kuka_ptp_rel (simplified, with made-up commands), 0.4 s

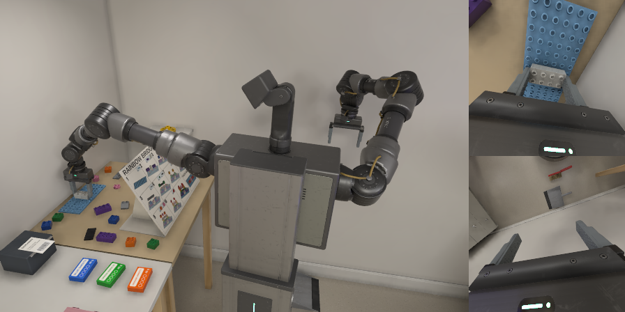R joints 130 18 -122 87 -74 38 153, 562 -208 248, 0 0 -100, 0 100 0, 110. L joints 10 109 -74 64 -33 39 82, 126 860 27, 1 2 -100, -16 99 2, 62. Torso joints 640. Base. Camera -839 -133 833, 85 26 -45, 30 -95 1

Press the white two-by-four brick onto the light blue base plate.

R: PTP_REL {A1 0.05, A2 0.24, A3 -0.02, A4 0.14, A5 0.03, A6 -0.04, A7 -0.08}
L: PTP_REL {A1 0.27, A2 1.08, A3 0.03, A4 0.98, A5 -0.29, A6 0.03, A7 0.06}
L: GRIP(52.4)
